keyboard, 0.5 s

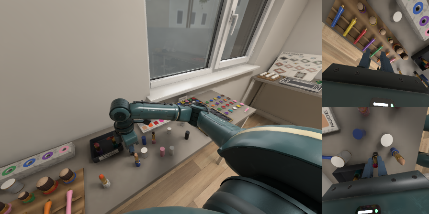R -133 417 284, 0 100 1, 56 1 -83, 13. L -447 307 46, 0 100 1, 44 -1 90, 30. Base. Camera 470, 0 57 82, 100 0 0

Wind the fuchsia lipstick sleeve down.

R> r7 x13
